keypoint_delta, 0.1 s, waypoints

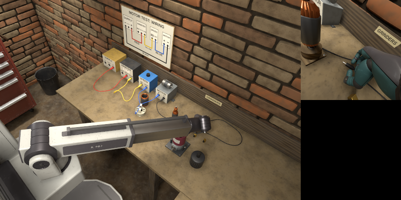R 275 1107 803, -17 98 6, 34 0 94, 7, tips 17 29 104, 18 67 106, 6 36 87, -9 31 78, -19 32 70. Base. Camera 1957, 1 74 68, 100 -1 0

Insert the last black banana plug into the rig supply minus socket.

R499507501500500501500500501t500499500i500500500m500500500r500500499l500500501 B500500500
